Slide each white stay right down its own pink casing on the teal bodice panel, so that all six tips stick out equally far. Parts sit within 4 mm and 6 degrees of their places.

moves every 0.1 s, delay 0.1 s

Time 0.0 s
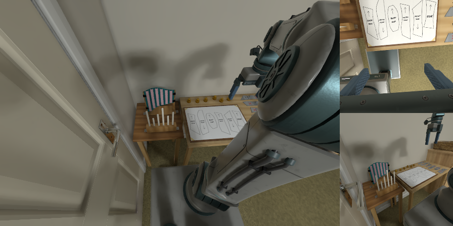C551 R581593349500600500600500508110e539518273

hold
R500501500
Re500495501
Re501489502
Re502484503
Re502482504
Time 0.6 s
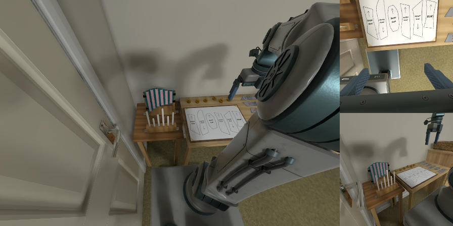C551 R581595349500600500600500508110e539518274

R500500500e501483504
Re501485504
hold
Re501495501
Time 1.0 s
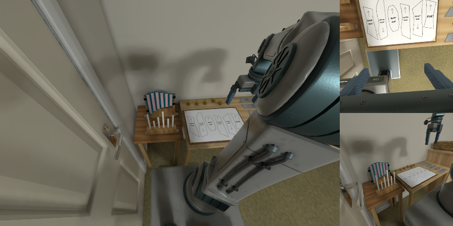C551 R581601349500600500600500508110e539517275

hold
hold
hold
R500499500
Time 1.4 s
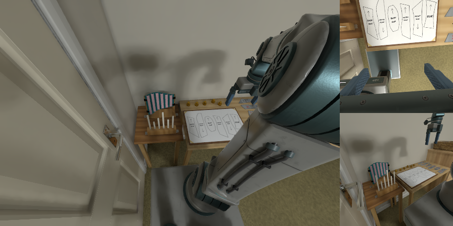C551 R581603349500600500600500508110e540518276

hold
R497499501500496500488
R490500503500489500500
R478501506500483500482
R464502509500480500500
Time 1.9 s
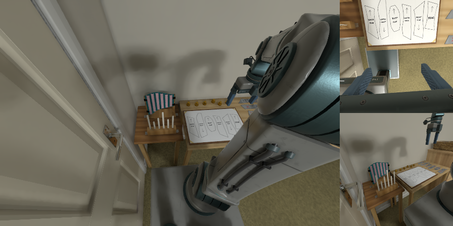C551 R580603349500600500599500511098e539518275

R454503511500479500489
R448504513500479500500
R447506514500480500488
R447509514500480500500
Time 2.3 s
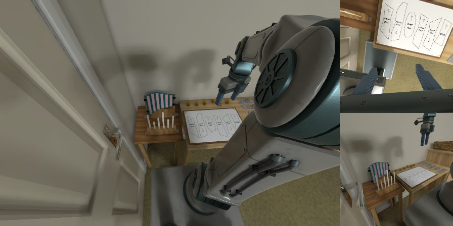C551 R563604354500600500591500542076e537518274

R447511514500480500489
R447512514500480501500
R448513513500480501488
R449515513500480501500
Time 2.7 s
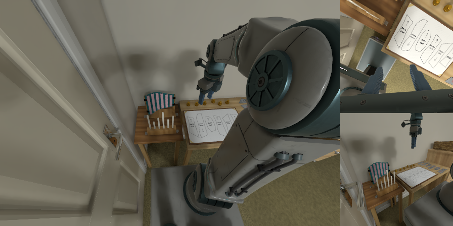C551 R541608359500600500576500565053e536518277

R449518513500480500489
R450520514501480500500
R451522513500479500500
R452525512500479501500
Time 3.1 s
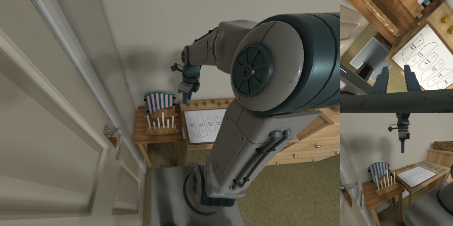C551 R521615364501600500555500584030e535519286

R453528512500480501500
R456531511501480500500
R460535510501480500497
R465541509500480500500
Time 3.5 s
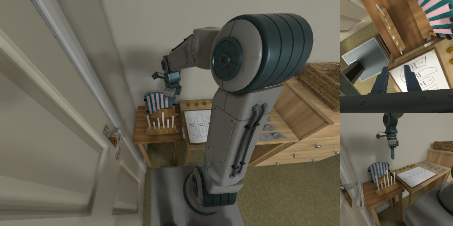C551 R502626369500600500529500596030e532523299

R474543507500480501500
R484542504500479501500
R493536501501483501500
R498528500501491500500
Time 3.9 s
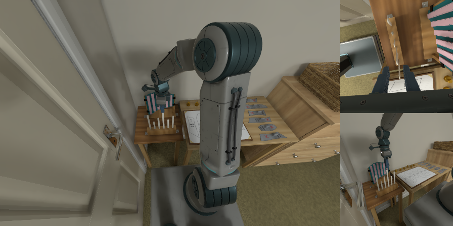C551 R491642372500600499501501600027e528529314

R500518500
R501508500500500500500
hold
hold
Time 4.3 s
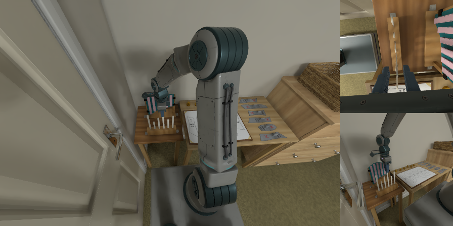C551 R490651372500600500492500600027e526532319

hold
hold
R501499499500500500473
hold
hold
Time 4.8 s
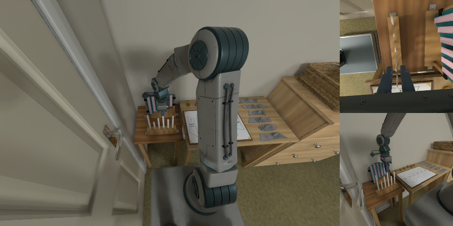C551 R491651372500600500492500600003e526532319

hold
R500498500
R500491500
R500482500
R500471499
